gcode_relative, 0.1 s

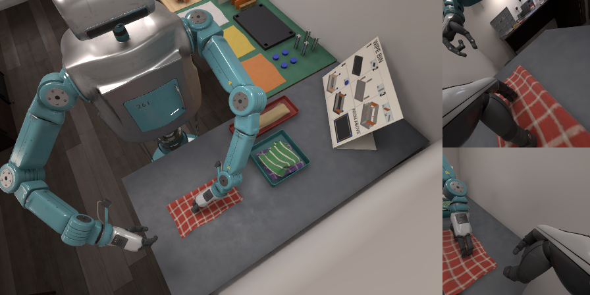R 488 -237 923, -8 42 -90, 92 38 9, 18, tips 15 24 125, 15 70 125, 6 44 74. L 456 -13 775, -5 -1 -100, -1 100 -1, 84, tips 15 3 124, 21 -96 126, 4 -96 125. Base. Camera 719 -42 1781, -40 19 -90, 52 86 -5

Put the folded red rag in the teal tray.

T1 G91 G1 X0.0 Y0.0 Z0.0 A0.0 B0.0 C0.0 S19.0
T2 G91 G1 X0.0 Y0.0 Z0.0 A0.0 B0.0 C0.0 S62.9
T2 M100 (thumb) 0.0 -6.3 -0.1
T2 M100 (index) 0.0 4.4 0.0
T2 M100 (middle) -0.2 2.0 -0.2
